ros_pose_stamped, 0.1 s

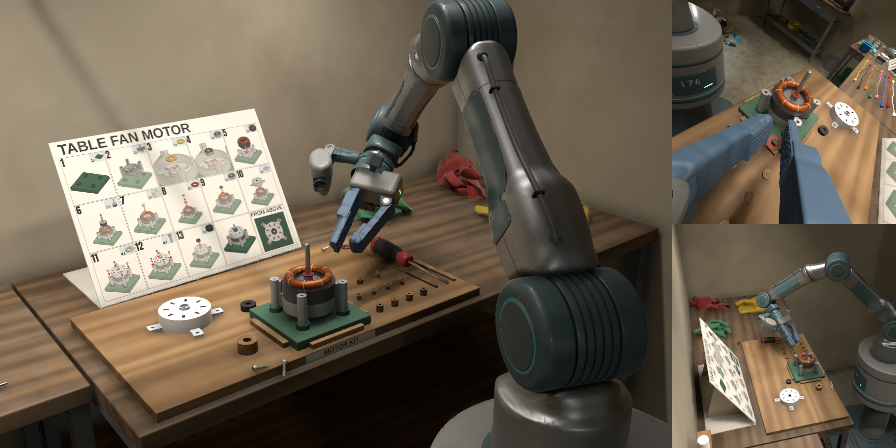R 524 -30 115, -38 72 -58, 84 53 12, 16. Base. Camera -441 611 579, 78 -51 -35, -56 -83 -2
pose: {position: {x: 0.5237, y: -0.0304, z: 0.1149}, orientation: {x: -0.403, y: -0.791, z: -0.267, w: 0.376}}
gripper: {position: 0.0160}
base: {forward: 0.0000, left: 0.0000, turn_left: 0.000}

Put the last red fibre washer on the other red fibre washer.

pose: {position: {x: 0.5092, y: 0.0094, z: 0.1438}, orientation: {x: -0.378, y: -0.803, z: -0.255, w: 0.384}}
gripper: {position: 0.0141}
base: {forward: -0.0001, left: -0.0001, turn_left: 0.000}
